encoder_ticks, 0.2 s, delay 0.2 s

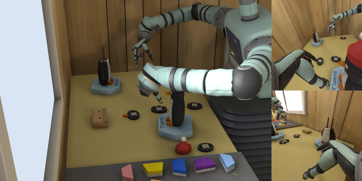R joints 24 84 -17 104 143 -58 8, 473 -289 95, -28 60 -74, 90 43 0, 51, tips 12 -4 105, 13 83 106, 6 36 62. L joints 84 84 -71 105 152 -61 -1, 490 197 152, -39 -32 -87, -64 77 0, 44, tips 13 0 104, 13 -77 105, 5 -36 62. Torso joints 150. Base. Camera 625 1424 805, -6 -89 -45, -100 8 -2
2326,2999,1856,3235,3680,1387,2140,51,12,-4,105,13,83,106,6,36,62,2999,3009,1241,3237,3773,1353,2036,44,13,0,104,13,-77,105,5,-36,62,150,0,0,2048

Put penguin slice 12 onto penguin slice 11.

1992,3028,2031,3365,3692,1450,1963,51,12,-4,105,13,82,105,6,36,61,2999,3007,1241,3235,3772,1352,2037,44,13,-1,104,13,-78,105,5,-36,62,150,0,0,2048
